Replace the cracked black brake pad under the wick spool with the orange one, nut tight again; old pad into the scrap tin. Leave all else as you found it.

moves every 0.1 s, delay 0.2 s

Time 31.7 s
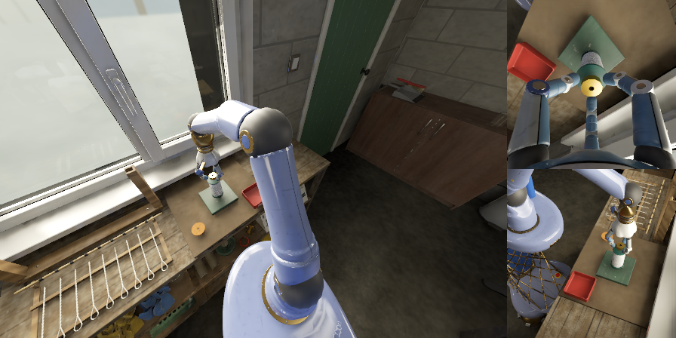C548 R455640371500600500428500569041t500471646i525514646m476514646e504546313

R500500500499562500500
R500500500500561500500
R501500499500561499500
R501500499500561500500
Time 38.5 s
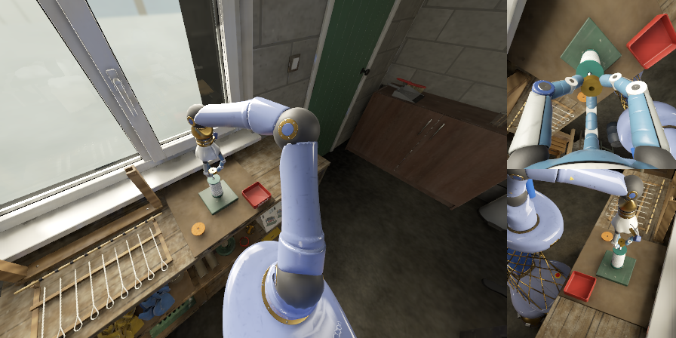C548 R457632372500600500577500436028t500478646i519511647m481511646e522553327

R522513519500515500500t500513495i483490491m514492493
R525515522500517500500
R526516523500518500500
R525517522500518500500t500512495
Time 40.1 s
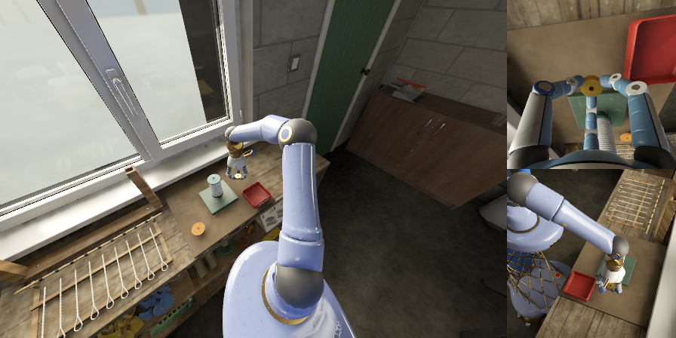C548 R480669393500600499502499400028t500478646i519512646m481511646e527566339

R500514499
R500508500
hold
hold
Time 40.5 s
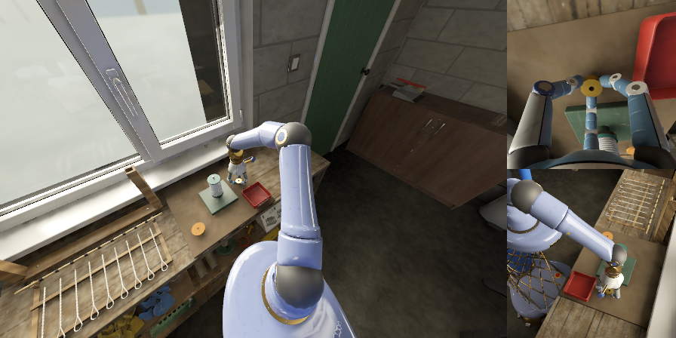C548 R480678393500600500500500400028t500478646i519512646m481511646e526571342

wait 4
R500499499
hold
hold
hold
R500500500
R500501500
R500502500
R500504500
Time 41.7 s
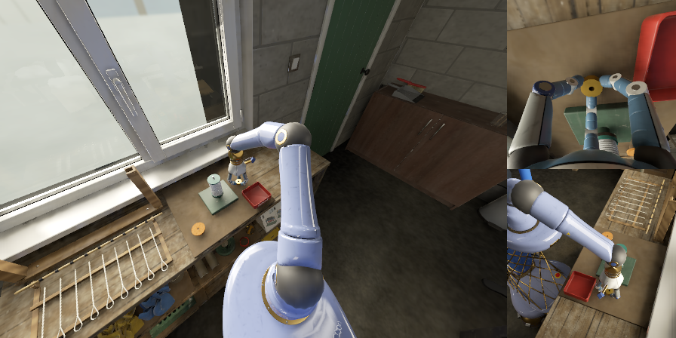C548 R480678393500600500500500400028t500478646i519512646m481511646e526571342

R500499500
hold
hold
hold
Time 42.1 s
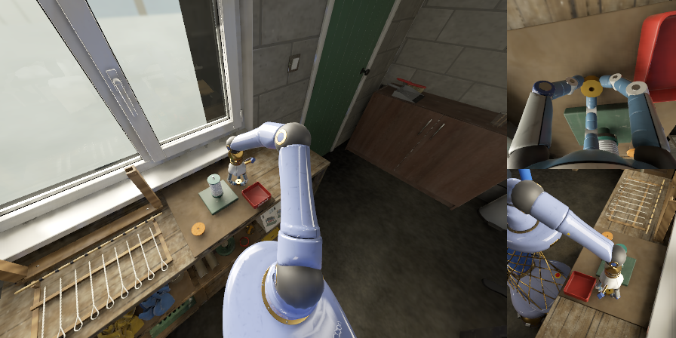C548 R480678393500600500500500400028t500478646i519512646m481511646e526571342

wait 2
Rt500506498i492494497m508496497
R500500500500501500500t500501500i499500500m501500500
Rt500499500i501500500m499500500
Rt500498500i501501500m499501500
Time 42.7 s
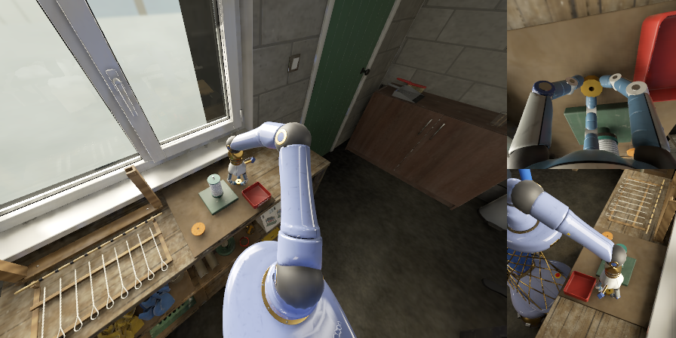C548 R480678393500600500500500400028t500478646i519512646m481511646e526571342

Rt500498499i501501499m498501499
R500499500t500497500i502501500m498501500
R500490500t500492500i508504500m492504500
R500479500t500486500i512506500m488507500
R500465499500503500500t500483500i516508500m484509500
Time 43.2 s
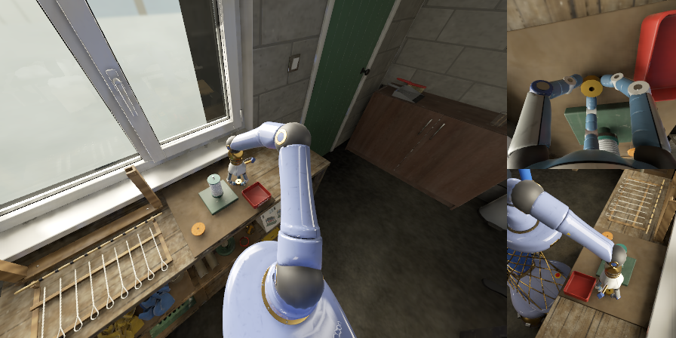C548 R480678393500600500499500400033t500475646i521513646m479512646e526571342

R499454498500506500500t500482500i517509500m483510500
R497447496500509500500t500485500i514508500m486508500
R493446494499511500500
R486450487499513500500m496503500
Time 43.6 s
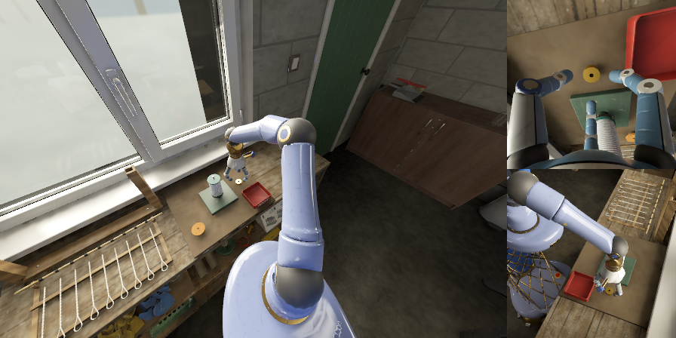C548 R480665392500600501495501400068t500458646i536521647m464521646e527564337

R477456480499514500500
R468465472499513500500
R463475468499512500500
R464482468499511500500
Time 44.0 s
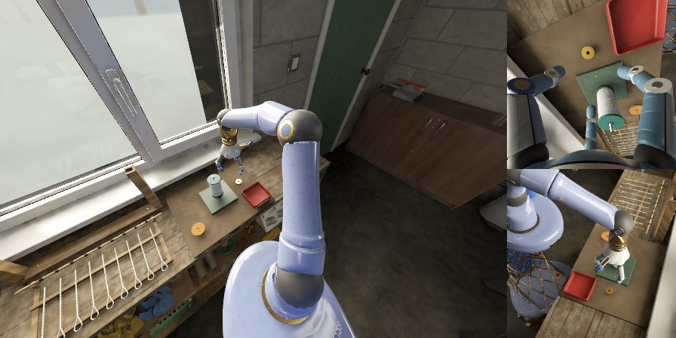C548 R474644387500600500477500403087t500448646i544526647m456526646e524554328

R468486471500509500500
R477490479500506500500
R485494487499504500500
R493497494
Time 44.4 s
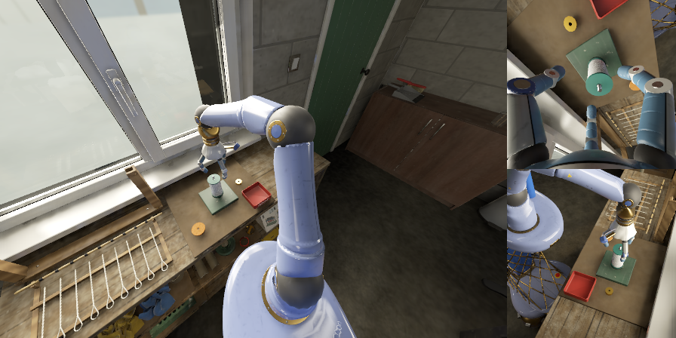C548 R459635374500600501462501408087t500448646i545526647m456526646e517549321

hold
hold
R500500500500501500500
hold
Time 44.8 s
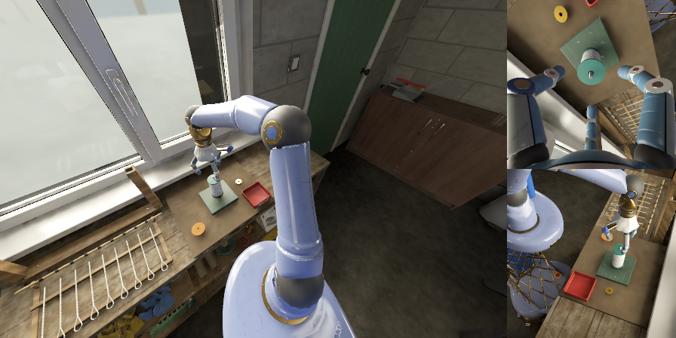C548 R455633371500600500458500409087t500448646i545526647m456526646e515548320

R500500500500500500500
hold
hold
R500507501t500505500i496497500m504497500
R499515501
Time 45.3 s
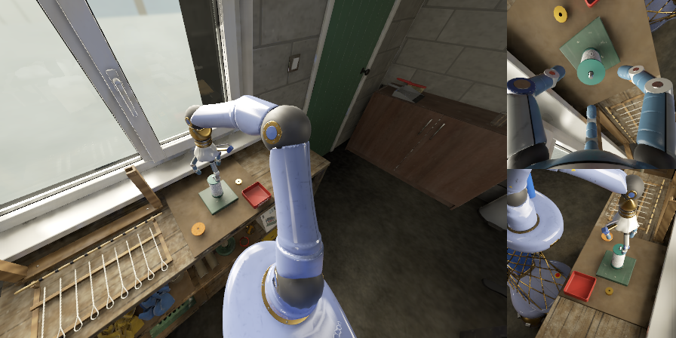C548 R455633371500600500458500409087t500448646i545526647m456526646e515548320

R499526501t500505500i496497500m504497500
R500534501t500505500i496498500m504497500
R500537500t500505500i496498500m504498500
R500533500t500505500i496498500m504498500
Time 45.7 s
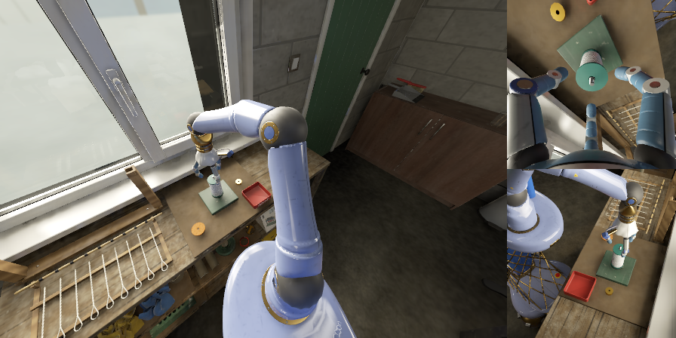C548 R455642371500600500458500409078t500453646i541523647m459523646e514550322

R500524500t500505500i496498500m504498500
R500515500t500505500i496498500m504498500
R500507499t500505500i496498500m504498500
Rt500505500i496497500m504498500
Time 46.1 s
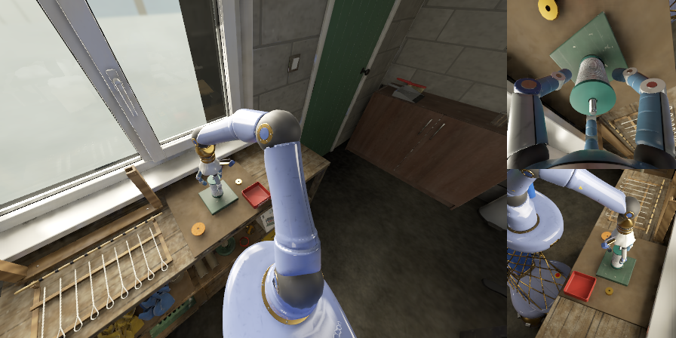C548 R455654371500600500458500409068t500459647i537521647m464521646e513554327

Rt500505500i496497500m504498500
Rt500505500i496497500m504498500
Rt500505500i495498500m504498500
Rt500505500i495498500m504498500
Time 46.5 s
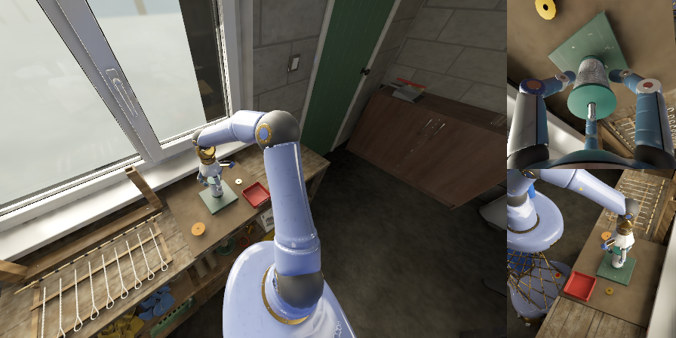C548 R455655371500600500458500409057t500465646i532518647m468519646e512555327

Rt500505500i495498500m504498500
Rt500499500i500499500m504498500
Rm504498501
Rt500502499i499499499m499500500
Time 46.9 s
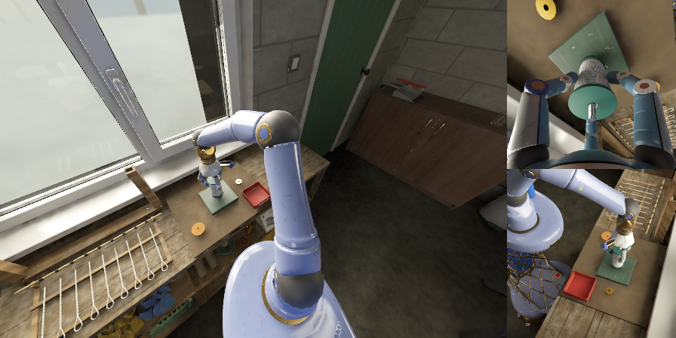C548 R455655371500600500458500409049t500469647i529517647m472516646e512555327

Rt500509498i490494497m507496498
Rt500515495i482490493m515491493
Rt500519493i477487490m521488490
hold
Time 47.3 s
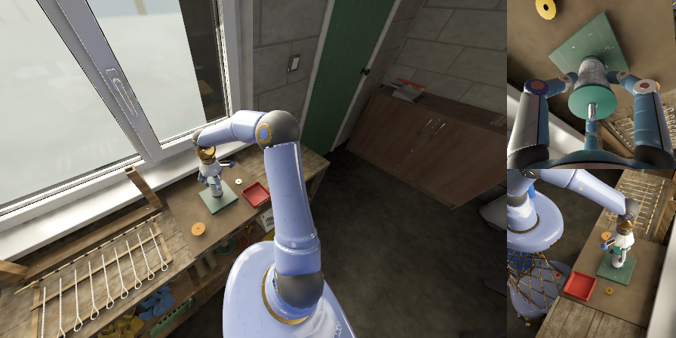C548 R455655371500600500458500409046t500470647i528516647m474515646e512555327

R500498500t500517494
R500489500i479488491
R500478500
R500466500
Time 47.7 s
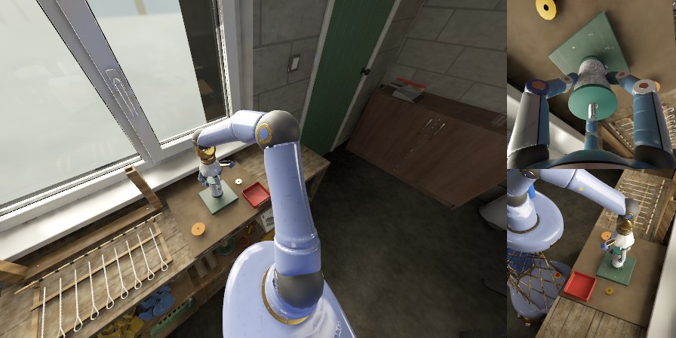C548 R455654371500600500458500409045t500471646i528516646m475515646e513554327

R500458500
R500455500
R500455499
R500456499
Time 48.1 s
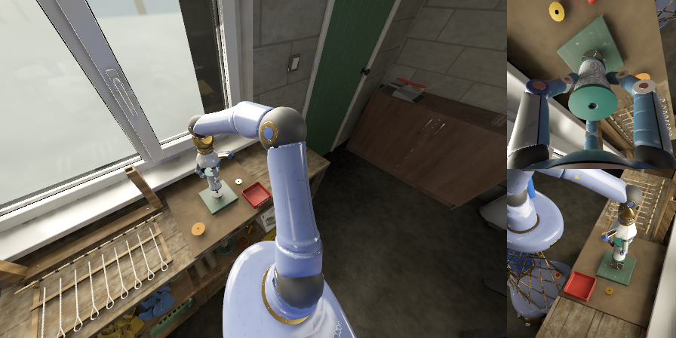C548 R455640371500600500458500409044t500471646i528516646m475515646e514551323

R499457499
R495467498
R488481495500501500500
R476500490500503500500
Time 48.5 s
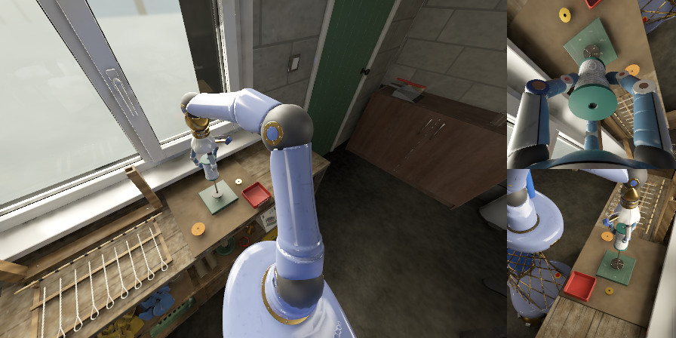C548 R455622371500600500458500409044t500471646i528516646m475515646e515547317

R464514484499504500500
R456521481499504500500
R454524480500505500500
R456530481500505500500e473517510
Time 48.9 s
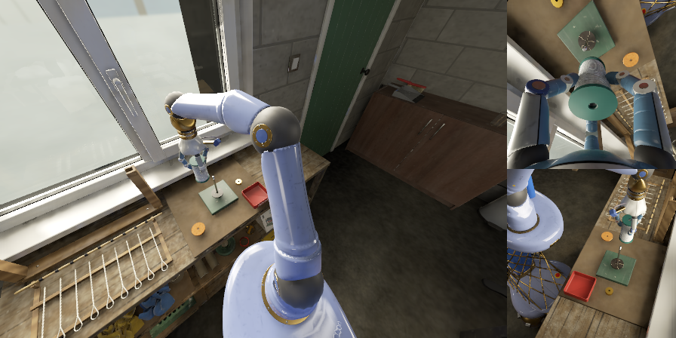C548 R443623366500600500454500411044t500471646i528516646m475515646e510548318

R461537483500505501500e474519511
R473546488500506501500e479518510
R484552493501506501500e484517510
R493553497501504501500
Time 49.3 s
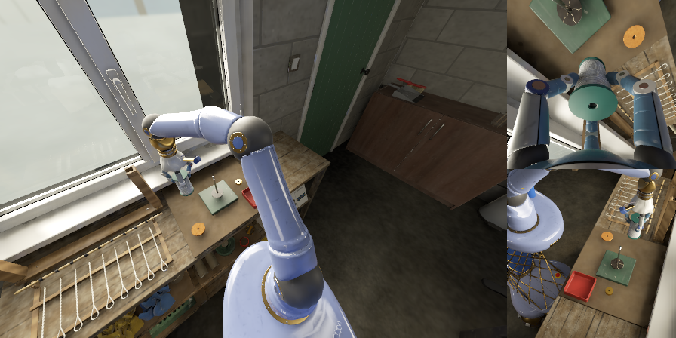C548 R426637358501600499447500415044t500471646i528516646m475515646e498555322

R497549499500502501500
R500540499i478489491m519489492
R500530500500501500500
R501519500
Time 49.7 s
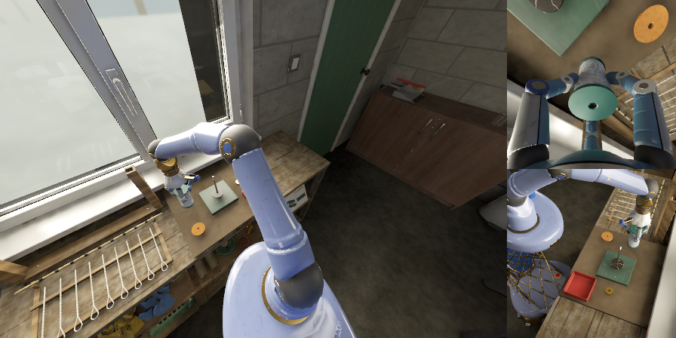C548 R423658357500600500443500418044t500471646i528516646m475515646e491563327

R501511500
R501504500
hold
hold
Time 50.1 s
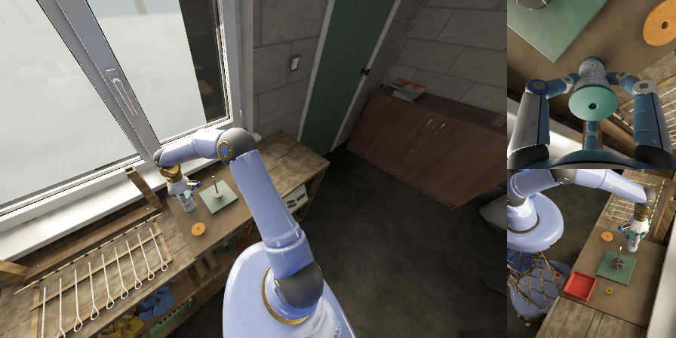C548 R423666357500600500442500418044t500471646i527517646m475516646e489567329

R500501500t500508497i489494496m510494496
Rt500499500i499500500m501500500
Ri501500500m499500500
R500501500500501500500t500499500i501501500m499501500
Rt500498500i501501500m498501500
Rt500497500i502501500m498501500
Rt500490500i508504500m493504500
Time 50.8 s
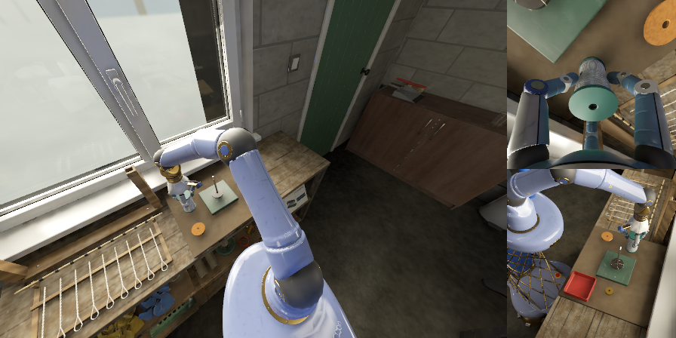C548 R423666357500600500442500419049t500469646i529518647m473517646e489567329

R500498500t500486500i512506500m488506500
R500490500t500486500i511506500m488507500
R500479500500499500500i507503500
R501464500m495502500
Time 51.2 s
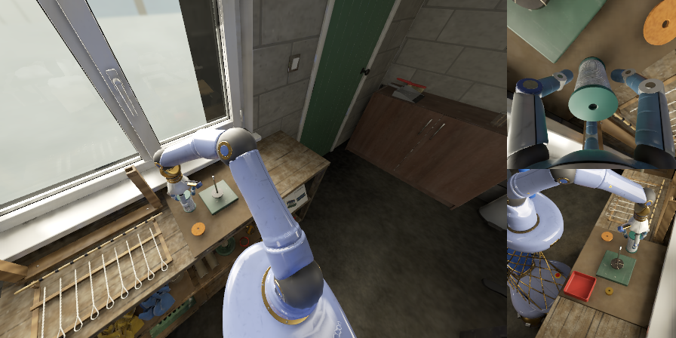C548 R423666357500600500442500419068t500458646i537522647m465521646e489567329

R502453500499500501500
R504448502496502503500
R507450504493504505500
R516457509491505506500
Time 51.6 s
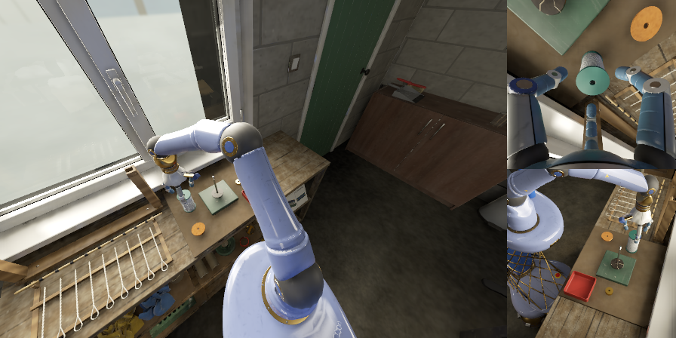C548 R423649357499600499442499419080t500452646i542524647m458524646e493561326

R525466513490506507500
R536480518490507507500
R544493523490507508500
R549501526490506508500
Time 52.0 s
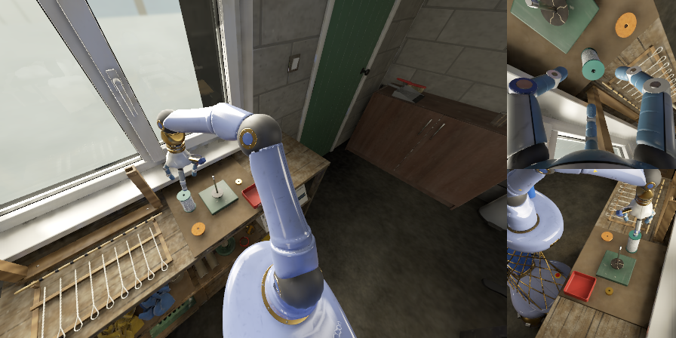C548 R430633361489599488436483425080t500452646i542524647m458524646e503556325

R550506526490506509500
R548517525490507510500
R545528523490508511500
R536540517490508511500
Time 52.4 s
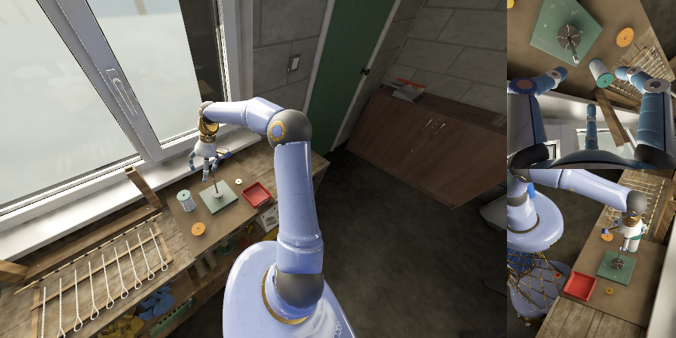C548 R450634371475594476433465434080t500452646i542524647m458524646e519555329

R525549512490508511500
R515550506492507509500
R508545503494505508500
R504533501496504506500
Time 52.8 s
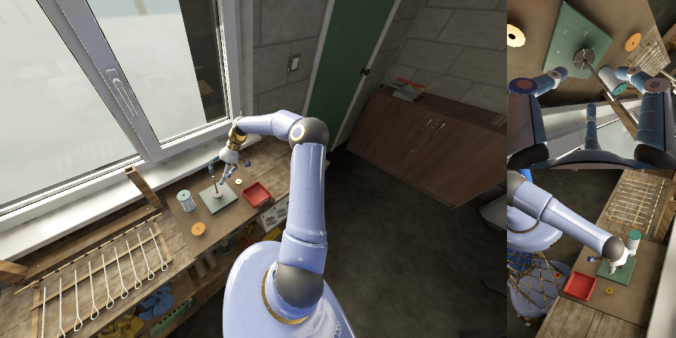C548 R463652377457584467433446449080t500452646i542524647m458524646e534565337

R503522501498503503500
R501510500499501501500
hold
R500500500
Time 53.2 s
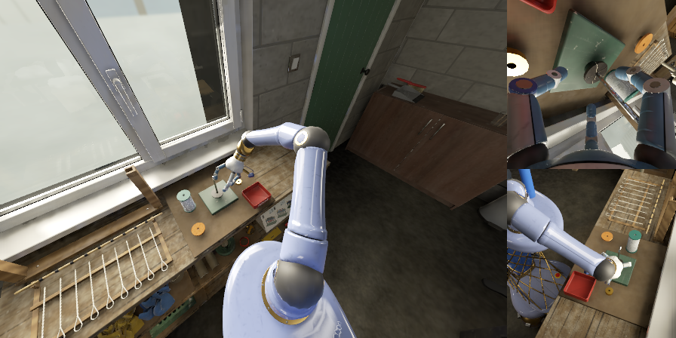C548 R465664377450579465435439455080t500452646i542524647m458524646e539575343

hold
Rt500510500
Rt500520502
Rt500523500
Rt500532490
Rt500537479
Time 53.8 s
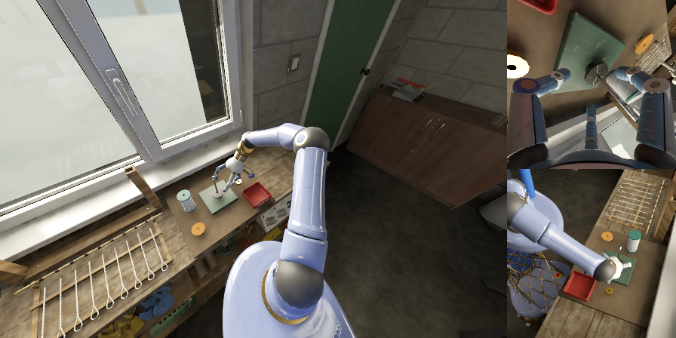C548 R465664377450579464435438455075t500460647i542524647m458524646e539575343

Rt500533478
Rt500525481
Rt500520483
Rt500518484
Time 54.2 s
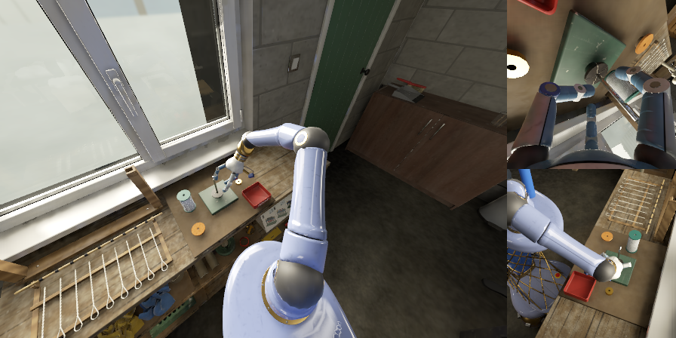C548 R465664377450579464435439455050t500502630i542524647m458524646e539575343

Rt500514482
hold
Rt500503492
hold
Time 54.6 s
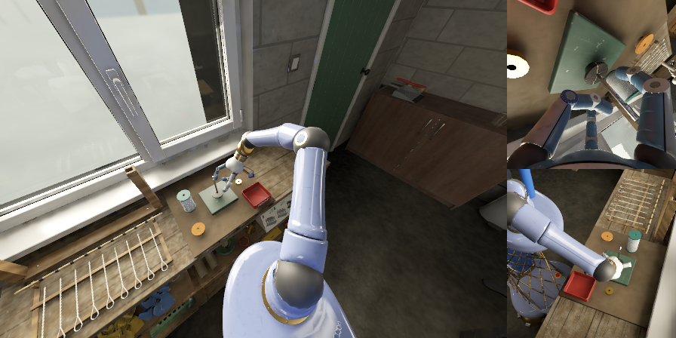C548 R465664377450579464435439455065t500525610i542524647m458524646e539575343

R499501499t500499500
R497507498t500499500
R494514496t500499499
R491519494
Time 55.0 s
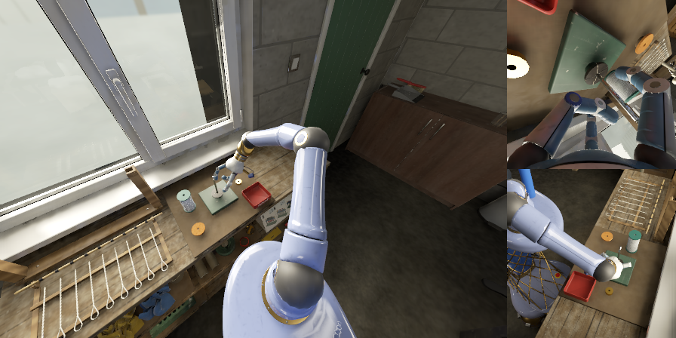C548 R464664377450579464435438455067t500528602i542524647m458524646e539575343

R489521493t500500498
R490519493
R493514495
R496507497t500501500
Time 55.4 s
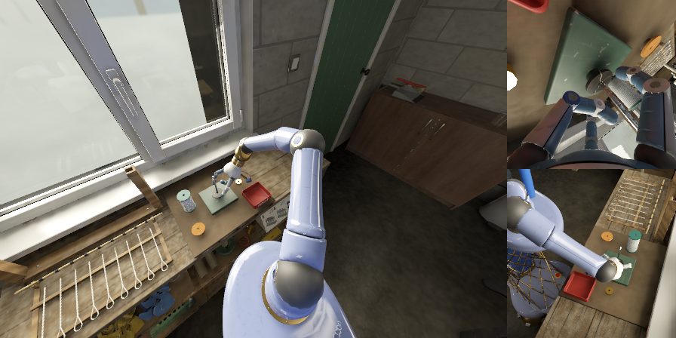C548 R461672375450579464435438455067t500527601i542524647m458524646e538579346

Rt500501501
R500500500t500501502
Rt500500502
Ri494497500m506497500
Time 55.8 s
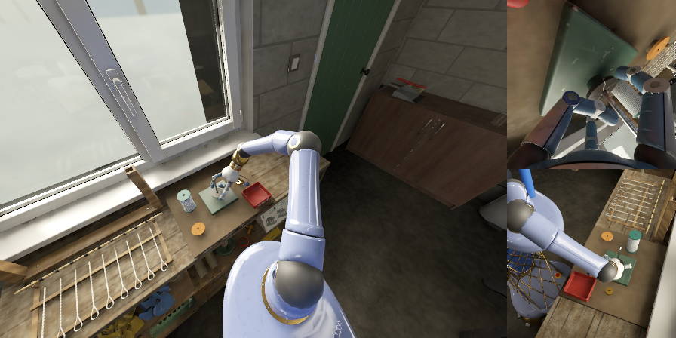C548 R459676374450579464435438455067t500528601i542524647m458524646e536581347

hold
Ri494497500
Rt500500499i495497500m505497500
Ri495497500m504498500
Rt500501500i494497500
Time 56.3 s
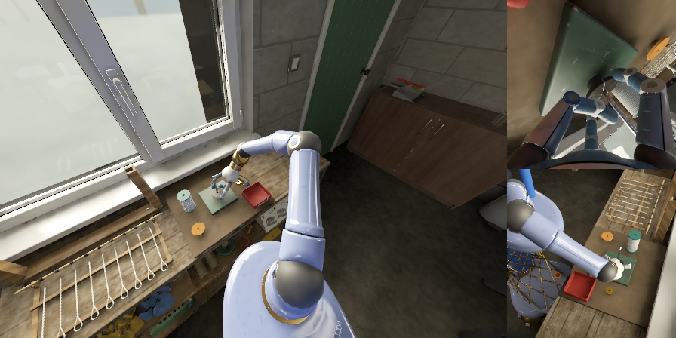C548 R459676374450579464435439455060t500528603i537521647m463521646e537581347

Rt500500501i494497499m503499500
Ri492497499m504498500
Rm505498500
Rm505497500
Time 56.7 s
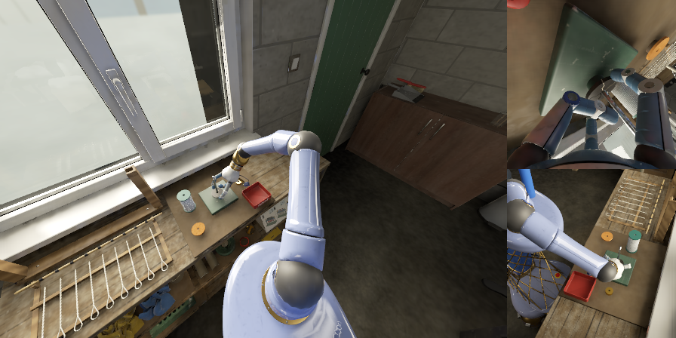C548 R459676374450579464435438455057t500529602i535520647m465520647e537581347

Rt500500499i492498499m506497500
Rm507497499
Ri491499499
R500499500
R500493500
R500485500
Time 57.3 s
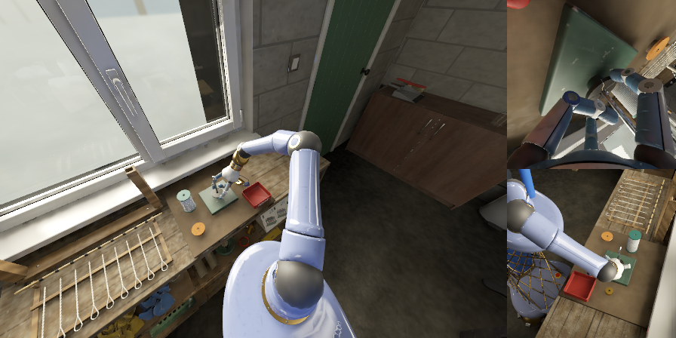C548 R459676374450579464435438455056t500528602i535520647m467519647e537581347

R500474500
R500466500
R500462500
R500461500
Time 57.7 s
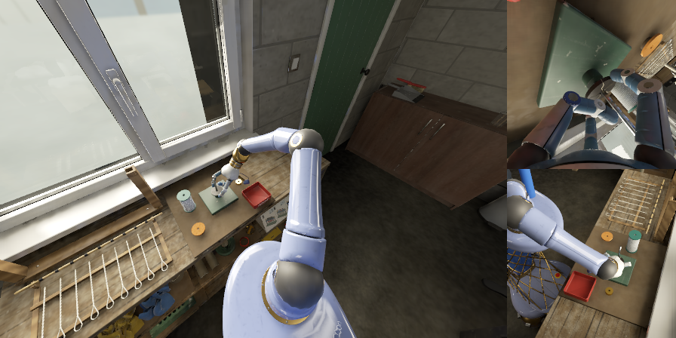C548 R459670374450579465435439455055t500528602i535520647m466518647e537577345

R500461500
R500461500
R500462500
R501464500
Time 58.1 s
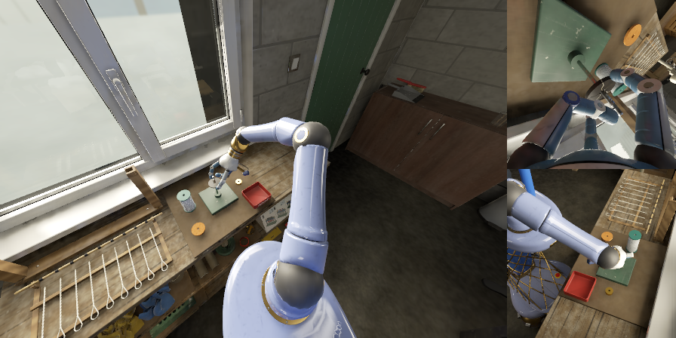C548 R459654374450579465435439455055t500528602i535520647m466517647e537568339

R507472500500502499500
R515482499501505498500
R524495498502508497500
R533505498502511496500
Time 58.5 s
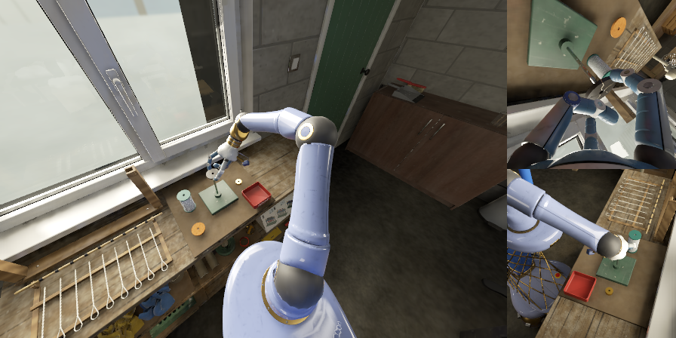C548 R460639374450580466434439455055t500528602i534520647m466517647e538562334

R541511499503514494500
R546513498503516492500
R548513497503517492500
R547514498502516492500
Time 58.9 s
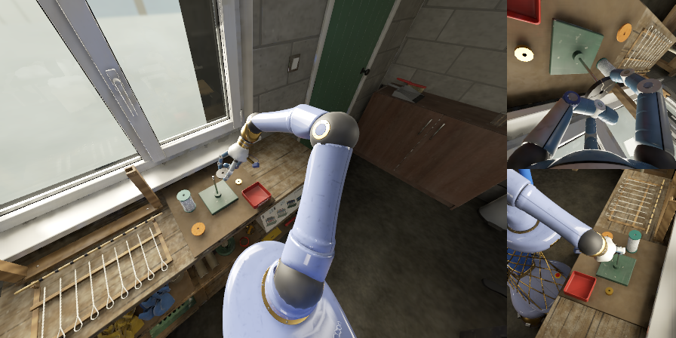C548 R473640374450584477424445464055t500528602i534520647m466517647e543554325

R544514498501516492500
R540516498501516492500
R535521497501516491500
R531527497500516491500
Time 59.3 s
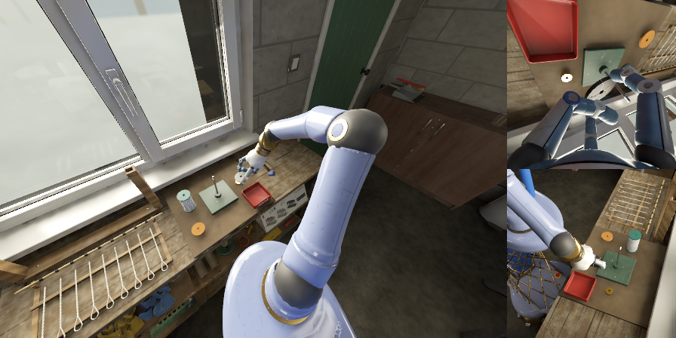C548 R493646373456589491412455483055t500528602i534520647m466517647e547547314

R523530498500515492500
R516529498500513493500
R509523498500509494500
R504515498500506496500
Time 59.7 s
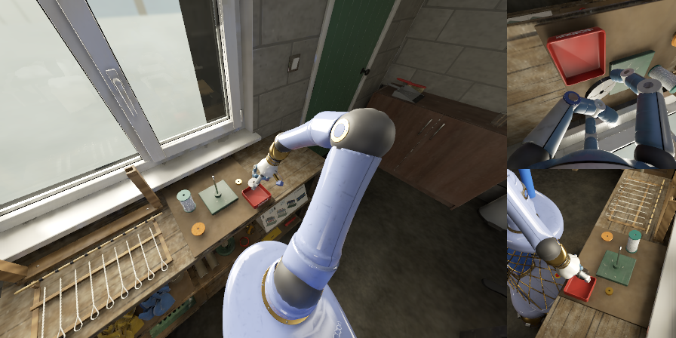C548 R506657372465594501406465504055t500528602i534520647m466517647e546546312

R501507499
R501502500500501499500
R500500500500501499500
hold
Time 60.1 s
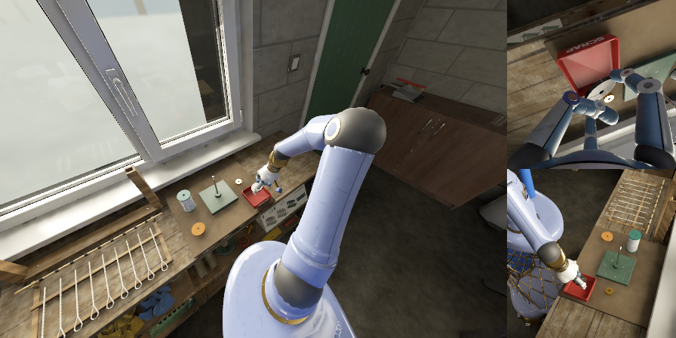C548 R509664372470595504405470513055t500528602i534520647m466517647e545546314

hold
hold
R500506499
R499513499
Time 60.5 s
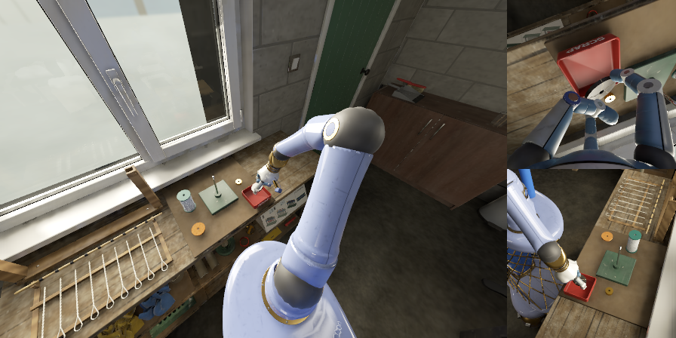C548 R509664372471596504405471514055t500528602i534520647m466517647e544546314

R499520499
R500523499
R500522499
R500519500
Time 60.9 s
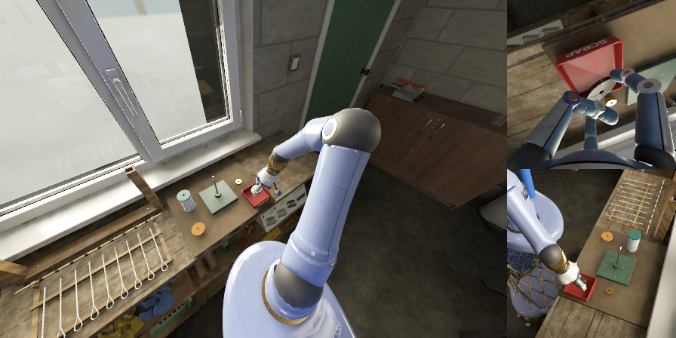C548 R509669371471596504405471514055t500528602i534520647m466517647e545548317

R501515500
R501511500
R500506500
hold
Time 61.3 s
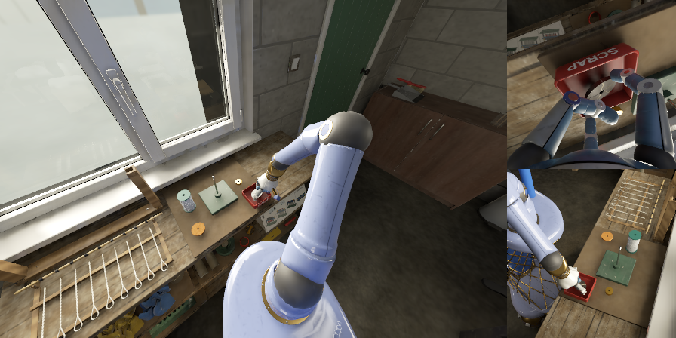C548 R509677371471596504405471514055t500528602i534520647m466517647e546553323

hold
hold
Ri507504500m493504500
Ri507504501m493504501
